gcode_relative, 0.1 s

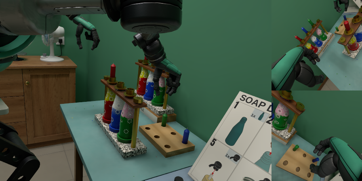R 544 -254 202, 1 0 -100, 95 -30 1, 32, tips 15 23 124, 23 70 125, 6 70 125, -10 40 66, -21 39 59. L 477 170 306, 2 0 -100, -77 64 -1, 39, tips 15 -20 125, 24 -74 125, 6 -74 125, -10 -41 66, -22 -39 59. Base. Camera -54 -694 435, 68 67 -31, 72 -69 9

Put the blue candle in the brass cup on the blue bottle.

T1 G91 G1 X7.5 Y-17.3 Z-12.3 A0.1 B0.0 C-0.9 S32.2
